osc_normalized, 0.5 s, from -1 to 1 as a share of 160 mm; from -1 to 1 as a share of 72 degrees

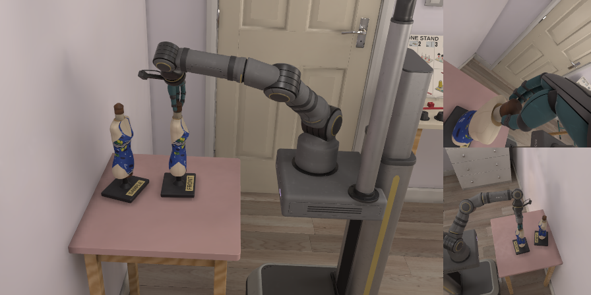R 504 9 1040, 0 0 -100, -22 -98 0, 24, tips 13 19 105, 20 56 105, 6 57 105. Base. Camera 343 1286 1627, 1 -87 -50, -100 -3 3

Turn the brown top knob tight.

[-0.001, 0.001, 0.013, 0.003, -0.001, 0.674, 0.15, 0.000, -0.020, -0.003, 0.001, 0.040, 0.001, 0.000, 0.042, 0.002, 0.000, 0.000, 0.000]
